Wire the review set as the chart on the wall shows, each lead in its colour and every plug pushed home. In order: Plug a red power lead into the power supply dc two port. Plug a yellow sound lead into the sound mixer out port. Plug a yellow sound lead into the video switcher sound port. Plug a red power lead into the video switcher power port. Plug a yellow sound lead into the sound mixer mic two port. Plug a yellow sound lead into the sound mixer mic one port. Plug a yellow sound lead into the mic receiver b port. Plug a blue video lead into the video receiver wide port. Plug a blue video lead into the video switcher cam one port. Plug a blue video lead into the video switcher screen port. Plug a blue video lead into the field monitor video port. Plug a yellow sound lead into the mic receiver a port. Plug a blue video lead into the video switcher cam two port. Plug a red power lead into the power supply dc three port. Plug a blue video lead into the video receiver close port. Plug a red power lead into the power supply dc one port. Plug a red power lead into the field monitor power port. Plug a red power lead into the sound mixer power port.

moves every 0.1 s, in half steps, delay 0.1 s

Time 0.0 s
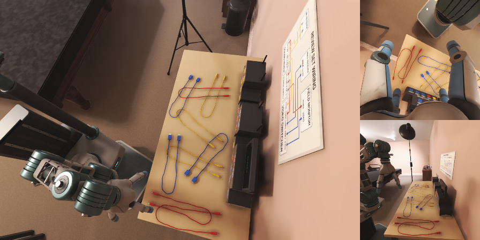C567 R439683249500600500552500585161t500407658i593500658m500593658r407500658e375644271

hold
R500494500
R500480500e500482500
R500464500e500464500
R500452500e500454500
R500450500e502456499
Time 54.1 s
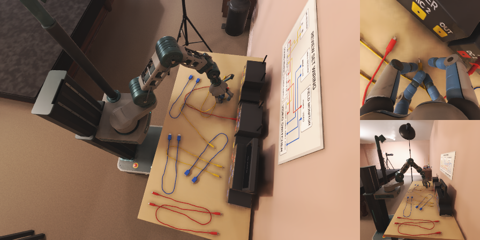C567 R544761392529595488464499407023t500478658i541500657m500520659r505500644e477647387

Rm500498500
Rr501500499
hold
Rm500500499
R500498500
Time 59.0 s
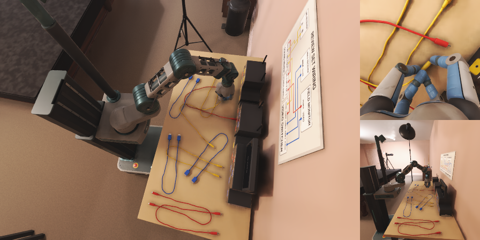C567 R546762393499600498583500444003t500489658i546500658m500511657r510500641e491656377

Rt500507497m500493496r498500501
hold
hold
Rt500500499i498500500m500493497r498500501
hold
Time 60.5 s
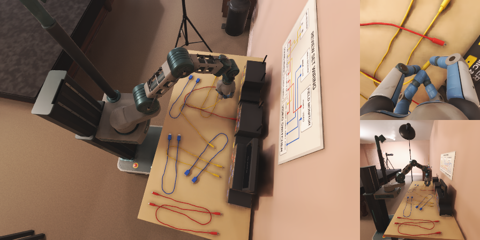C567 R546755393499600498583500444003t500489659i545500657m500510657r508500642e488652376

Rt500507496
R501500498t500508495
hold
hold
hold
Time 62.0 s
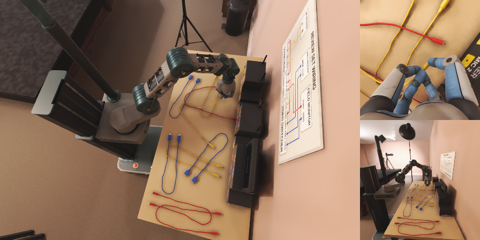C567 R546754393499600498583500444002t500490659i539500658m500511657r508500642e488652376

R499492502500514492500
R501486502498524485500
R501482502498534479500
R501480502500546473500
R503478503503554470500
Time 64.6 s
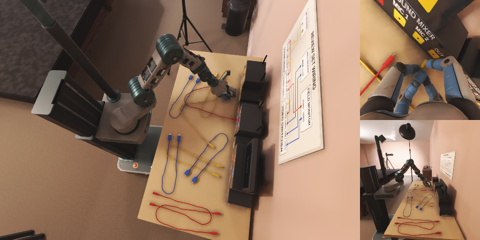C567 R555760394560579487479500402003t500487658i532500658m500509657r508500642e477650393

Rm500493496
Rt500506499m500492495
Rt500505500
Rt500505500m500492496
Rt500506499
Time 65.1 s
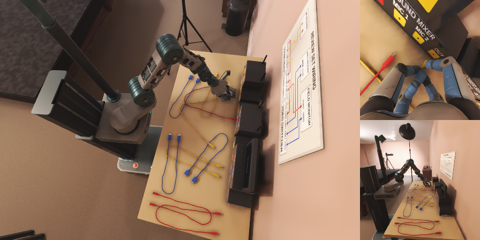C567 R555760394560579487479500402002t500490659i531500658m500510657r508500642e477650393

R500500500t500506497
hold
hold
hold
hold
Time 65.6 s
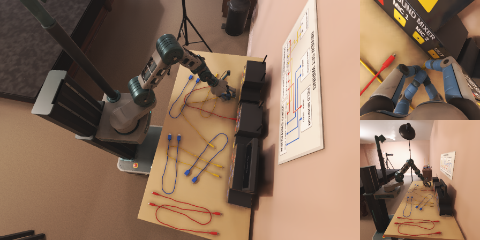C567 R555760394560579487479500402001t500490659i531500658m500510657r508500642e477650393

R502500499
R507498498
R511498497
R513496498500502500500
R513496498
R511498499
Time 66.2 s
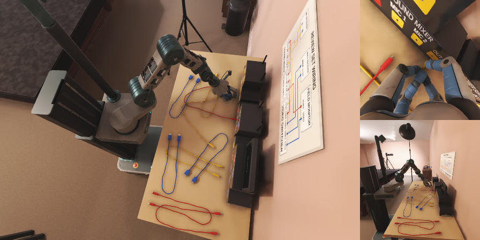C567 R557760394560579486478500402001t500490659i531500658m500510657r508500642e478651392

R509500498
R509500498
R509498496
hold
hold
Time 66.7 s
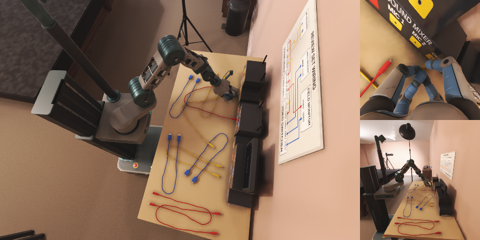C567 R558760394560579486478500402001t500490659i531500658m500510657r508500642e479651392

R506498495
R501498496
R497500497
R492500500
R489500503
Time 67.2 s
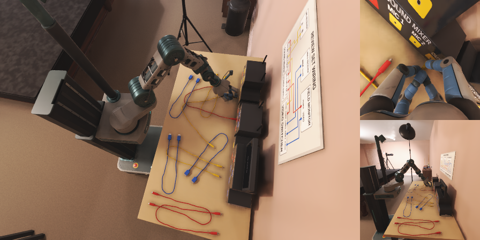C567 R558760394560579486478500403001t500490659i531500658m500510657r508500642e479651392

R491500504
R494500500
R498500499
hold
hold
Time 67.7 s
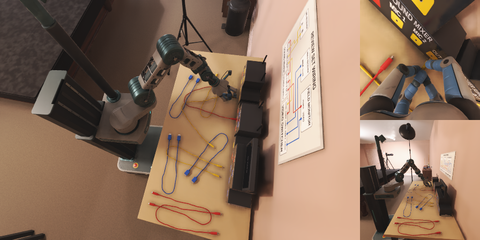C567 R557760394560579486478500403001t500490659i531500658m500510657r508500642e478650392

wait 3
R502498499500496500500
R504496499500494500500
R507496498
R507498496500496500500
R509498496
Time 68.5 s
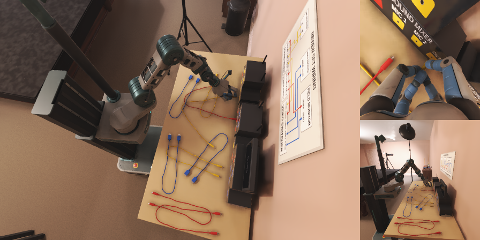C567 R558759394560579488481500402001t500490659i531500658m500510657r508500642e478650391

R507498498
R506500500
hold
hold
hold
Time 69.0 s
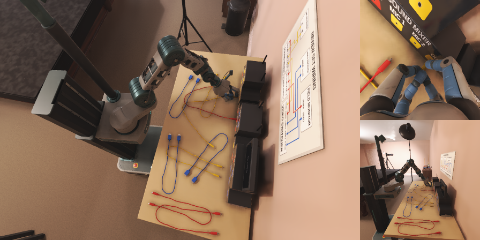C567 R559759394560579489482500402001t500490659i531500658m500510657r508500642e479650390

R502500501499500496500t500500498m500491495
R500500500498500491500t500501496m500487493
R500500500498500487500t500501496m500485492
R498502499497500482500t500504495m500485491
R500502500497500482500t500508496
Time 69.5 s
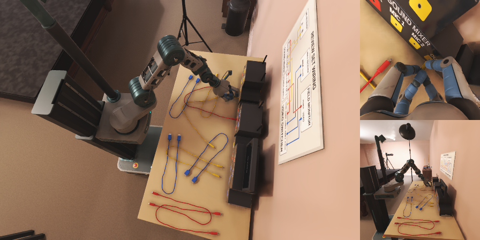C567 R559759394566574488482500402002t500487657i531500658m500508656r509500641e479651393

R502502501498500487500t500511497m500486491
R504500499
R505500497499500496500
Rt500503500m500495497
Rt500504500m500493497
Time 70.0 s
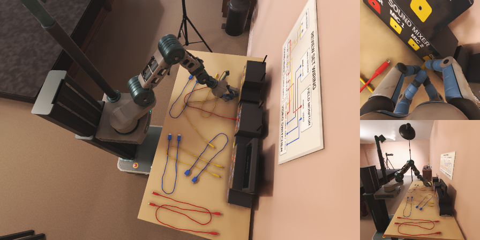C567 R559759394572568487482500402000t500489658i531500658m500508656r510500641e479653395

Rt500506499m500490495
Rt500508497m500487493
Rt500512493m500486491
Rt500514490
hold
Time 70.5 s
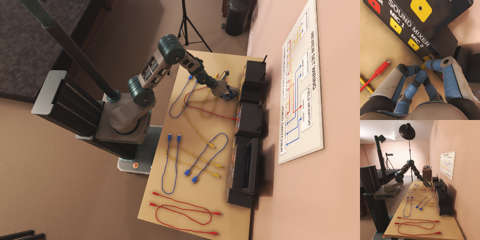C567 R559759394572568487482500402000t500490659i531500658m500508656r510500641e479653395

Rt500515489
Rt500517488r497500503
Rt500518487r494500506
Rt500518488m500486492r490500509
hold
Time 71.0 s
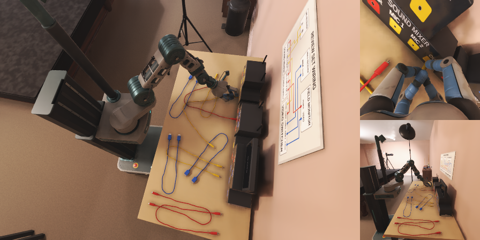C567 R560759394572568487482500402000t500494654i531500658m500508655r512500639e479653395

hold
Rt500499502r491500507
Rt500498504r487500510
Rt500498504
Rt500502501r487500510
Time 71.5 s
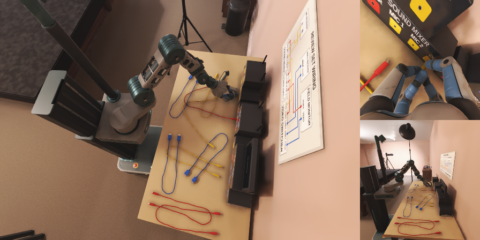C567 R560759393572568487482500402000t500491659i531500658m500506655r511500640e479653395

Rt500505498
R505502497t500507494r487500510
R507506496
R510508493
R512506493t500504497r493500507
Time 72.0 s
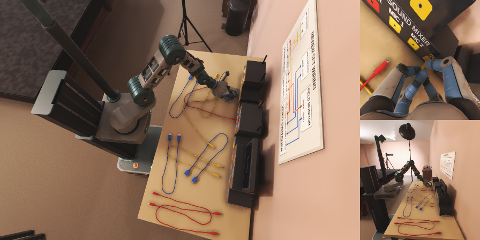C567 R560760393572568487482500402000t500491657i531500658m500505655r511500639e480654395

R515502492t500506496r490500509
R515500492t500508495r488500510
R517498492t500511493i499500499r487500510
R519496491t500513493
R520498489t500515492i498500499
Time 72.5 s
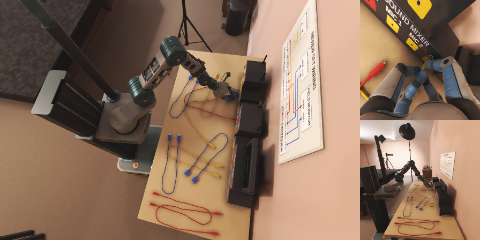C567 R561761392572569487482500402000t500492656i531500657m500505654r511500638e481655394

R520500489
R520500489
R517500492500502500500
R517496492t500501499i500500501r494500506
Rt500502499r493500508
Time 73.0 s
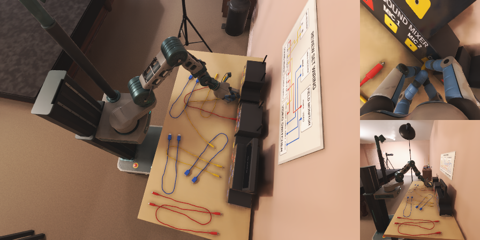C567 R562761392571569487482500402000t500492656i531500657m500505654r511500638e482655394

R517496492t500504498r491500508
Rt500507497i499500501r488500510
Rt500509495i498500500r487500510
Rt500511494
R516496494t500491499i498500499m500507500
hold
Rt500491498i498500498m500507500
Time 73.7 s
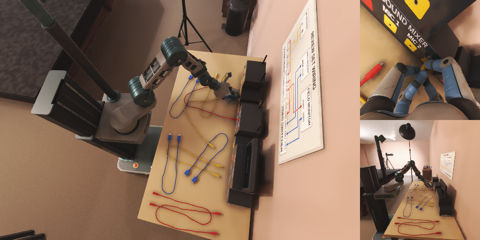C567 R563761392572568487482500402007t500484656i527500657m500510655r508500641e482655393

Rt500490498i503500500m500507500r489500509
Rt500487500i509500502m500509502r492500507
Rt500494503i514500504m500507503r495500506
Rt500503503i516500504m500503502r497500504
Rt500507502i516500504r499500504
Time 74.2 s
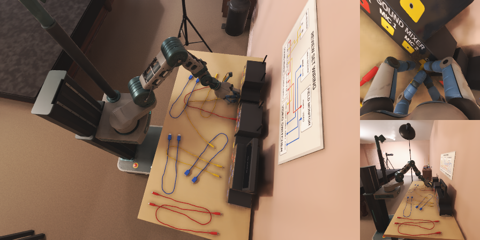C567 R564760391572568486482500402027t500474657i527500655m500520657r507500642e482655393

Rt500505500i516500504
hold
Rr495500505
Ri514500504r493500505
Ri513500504r491500506
R507502498i512500504r490500506
R504500499r490500506
R496496501r490500506
R484490504i513500504r490500506
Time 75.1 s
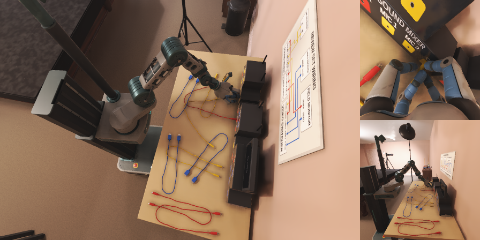C567 R563760392572568486482500402022t500479658i528500656m500519657r506500643e481654394

R472484502i512500503r493500505
R459474498501500502500i508500502r499500502
R451466484504502507500t500501500i497500500r505500498
R448460464506506514500i492500499r507500496
R451460440511508520500i491500498r506500496
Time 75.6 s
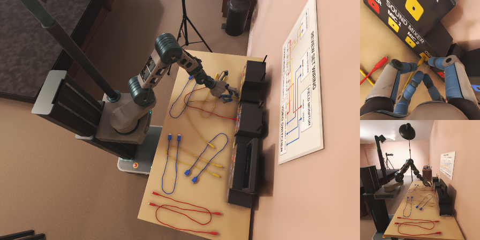C567 R554754390570571487481501402021t500479658i538500659m500519657r502500647e472645390

R454460416513510527500
R456466400514510531500m500501500
R457474392515512534500
R458482388515512536500
R458488386515514536500
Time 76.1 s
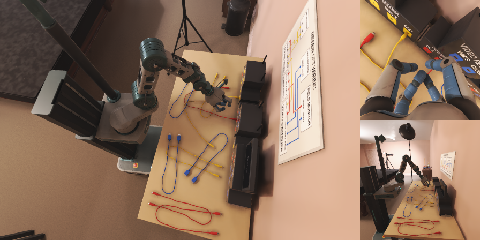C567 R541745367549586490470506405021t500480658i531500658m500520657r507500644e462634367

R458496386515514536500
R458504388515514536500
R458512386512514537500
R458518388510516536500
R462522395509514532500
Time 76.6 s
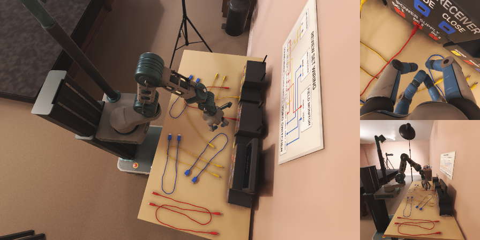C567 R529746338520598497456506410022t500480658i531500658m500520657r507500643e466634348

R467522411507512527500
R475518430504510522500
R482512453504506516500
R489508472502504509500
R496504486
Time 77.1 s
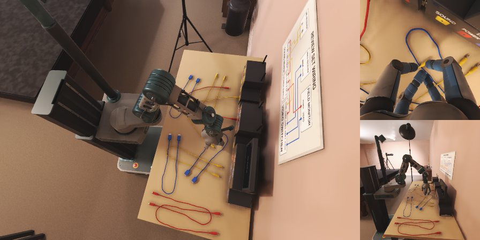C567 R522751319500600501448501415022t500480658i531500658m500520657r507500643e472637337

R499502498499500502500
hold
hold
Rt500504500i509500500m500495501
hold
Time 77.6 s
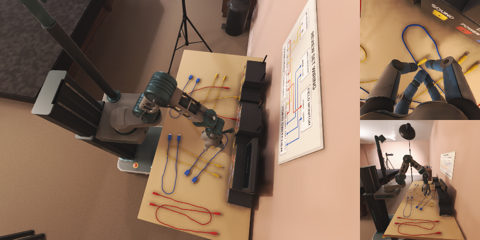C567 R521751318498600501448500415020t500481658i533500658m500520657r507500643e473638337

Ri509500500m500496500
Ri508500500
Rt500501500
hold
hold
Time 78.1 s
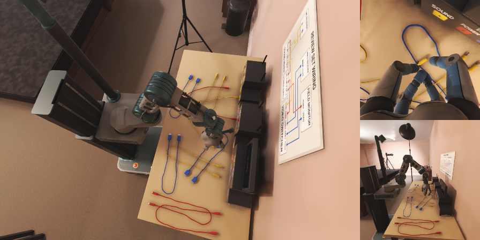C567 R522751318498600501448500415012t500484658i545500658m500516657r507500643e473638337

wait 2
R497514503500510500500
R491528508500518500500
R491534510500520500500
R493532508500516500500
R497528503
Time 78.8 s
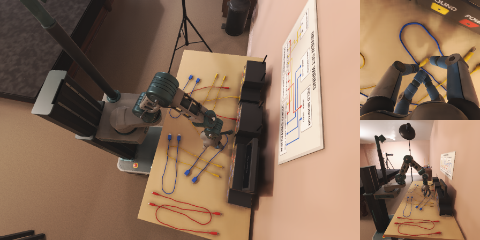C567 R520757320498600501438500421012t500484658i545500658m500515657r507500643e476639337

R498522501
R500514500
R501510498
R502508499
R501506498500502500500i501500499
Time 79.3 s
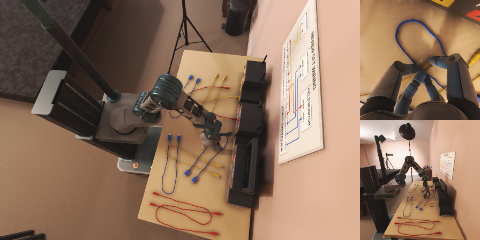C567 R520761320498600501437500423012t500484658i545500658m500515657r507500643e478641336

hold
R500502500500500500500
Rr500500499
Ri498500500
hold
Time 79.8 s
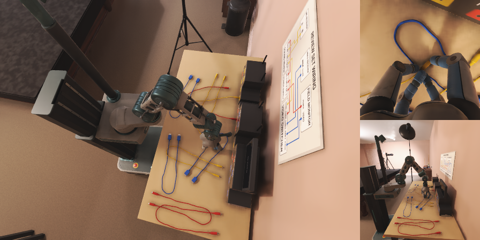C567 R520762320499600501436500423012t500484658i546500657m500516657r507500643e478641336

Rt500505500i498500501m500496500
Rm500496499
Rt500506500m500495499r500500501
Ri500500501m500494498
Rm500494498
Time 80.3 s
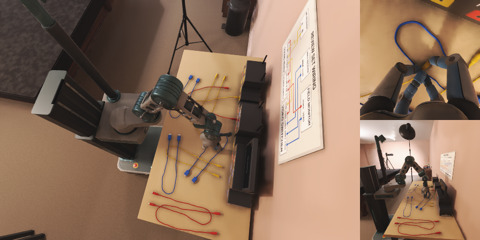C567 R520762320499600501436500423005t500489658i544500658m500512657r507500643e478641336

Rt500504498i501500500m500494497
Rt500505497i502500499m500493497
Rt500506496i503500499m500492496
Rt500507496i503500499
Rt500508496i502500499
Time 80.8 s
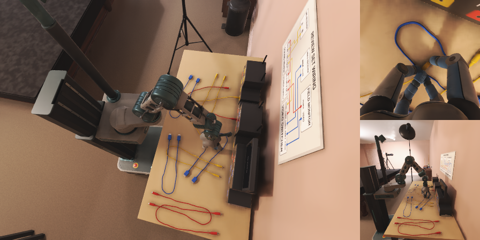C567 R520762320499600501436500423003t500490658i546500657m500511657r508500643e478641336

Rt500508496i500500499
hold
hold
hold
R500496500
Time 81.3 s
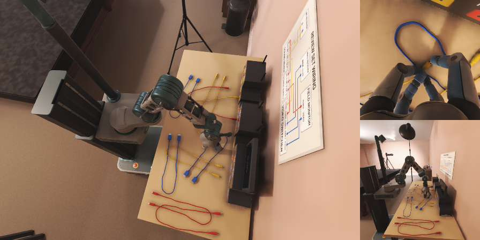C567 R520762320499600501436500423002t500490657i547500656m500511657r508500643e478641336

R500488500
R500476500
R500468500
R500468500
R500474500
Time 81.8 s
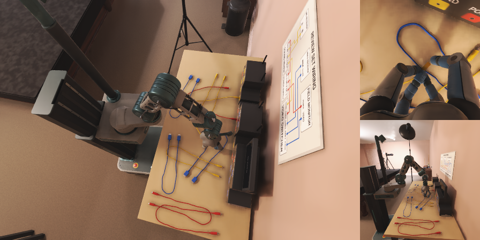C567 R520757320499600501436500423002t500490657i547500656m500511657r508500643e475639337

R500486500
R500496500
hold
hold
Rt500501500i497500501
hold
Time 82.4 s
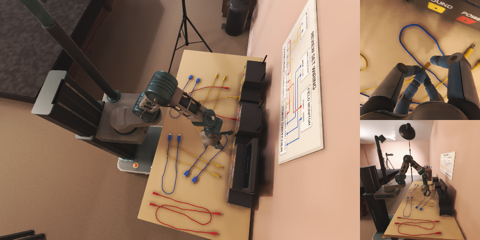C567 R520754320498600501436500423002t500490657i547500656m500511657r508500643e474638338

Rt500502500i497500501
Rt500504499i497500501m500492496
Rt500506497i497500501
Rt500507496i496500501
hold
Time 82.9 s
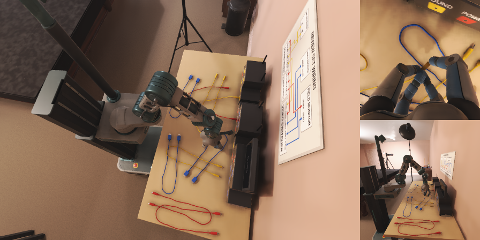C567 R520754320498600501436500423002t500489658i542500658m500511657r508500643e474638337

hold
hold
hold
R502496501500496494500
R506490500498492487500
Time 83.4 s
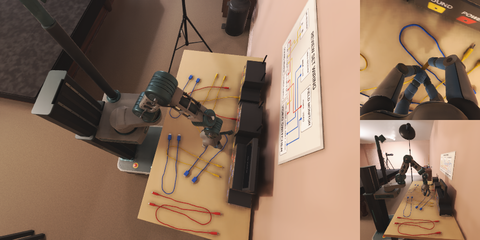C567 R520754320499600501437500423002t500490658i540500659m500511657r508500643e473638338

R513486500494484477500
R518484501490478470500
R524486503485472460500
R527490502480468455500
R529500502478468454500
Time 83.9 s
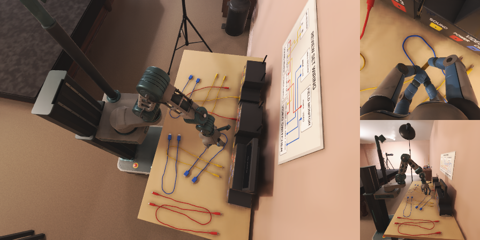C567 R526751320526596495453507412002t500490658i540500659m500511657r508500643e464634341

R531512501477470456500
R532524499478474462500e531516488
R530532496482482470500e547526482
R528534498487490480500e550532479
R524534495493494490500e543530481
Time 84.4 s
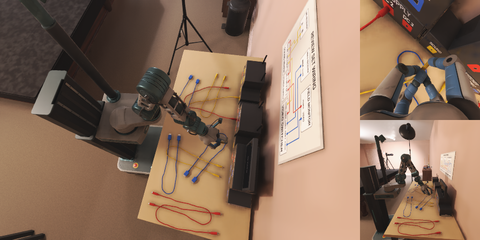C567 R535755319557581487476502403002t500490658i540500659m500511657r508500643e471638338

R518526495
R511518499
hold
hold
hold
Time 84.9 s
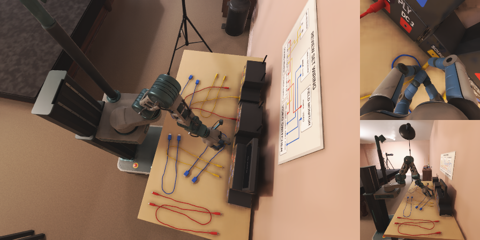C567 R538760319560579487478500402002t500490658i540500659m500511657r508500643e476641336

Rt500501499i494500499m500493497
Rt500502499m500492496
Rt500503498i494500499
Rt500505497i495500499
Rt500507497i496500500m500492496
